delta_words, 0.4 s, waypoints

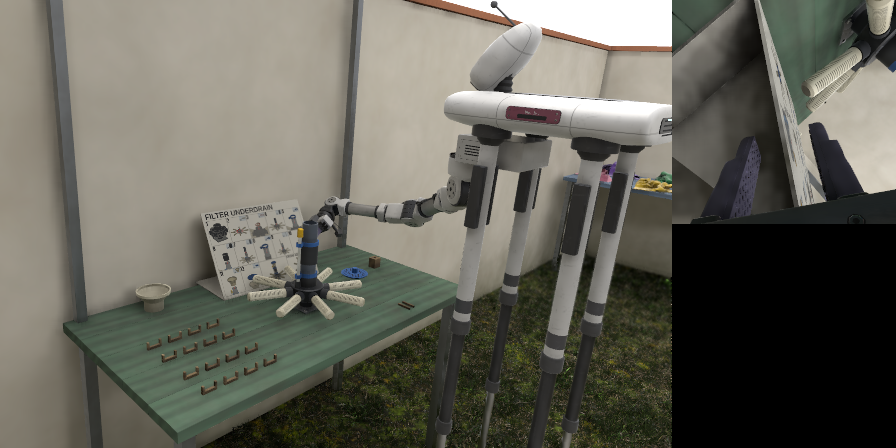R -72 630 1897, -42 46 -78, 60 -50 -63, 40. Base. Camera 744, 2 28 96, 100 -6 0

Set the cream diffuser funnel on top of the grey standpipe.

R left 4 down 4 near 7 tipaway 0 close 40 B500500500
